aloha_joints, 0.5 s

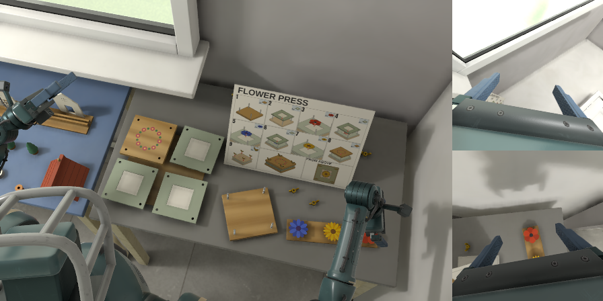R joints 48 50 -32 74 29 -96 -107, 542 -536 158, 15 -46 -87, -95 -32 0, 110. L joints -7 44 25 124 -49 26 -12, 447 307 430, 72 -56 41, -64 -30 71, 110. Torso joints 392. Base. Camera 42 -307 1358, 39 18 -90, 42 -91 0
[-0.122, 0.766, 0.434, 2.170, -0.857, 0.453, -0.210, 1.00, 0.837, 0.870, -0.555, 1.298, 0.513, -1.681, -1.863, 1.00, 0.392, 0.000, 0.000, 0.000]

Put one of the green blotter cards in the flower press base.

[0.084, 0.730, -0.020, 2.116, -0.373, -0.187, -0.379, 1.00, 0.837, 0.870, -0.554, 1.298, 0.514, -1.681, -1.863, 1.00, 0.391, 0.000, 0.000, 0.000]
